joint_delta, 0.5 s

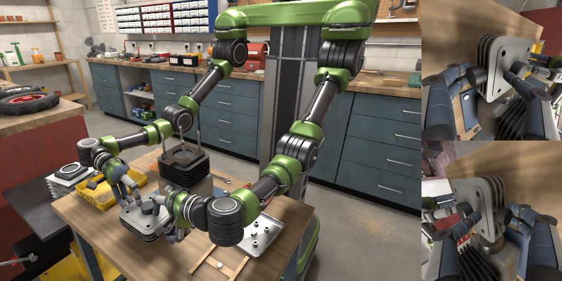R joints 11 49 45 84 -101 92, 725 -135 74, 0 69 -72, 0 -72 -69, 43, tips 0 -26 144, 12 34 146, -12 34 146. L joints -3 46 51 83 -88 96, 724 -19 74, 0 -68 -73, 0 -73 68, 54, tips 0 29 145, 12 -43 147, -12 -42 147. Torso joints 444. Base. Camera 1027 395 549, -70 -56 -44, -61 79 -4

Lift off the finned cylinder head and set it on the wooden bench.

R497506450476508451485t500507499i500486497m500487497 L499500461495506461485t500499500i500509499m500509499 B500500500
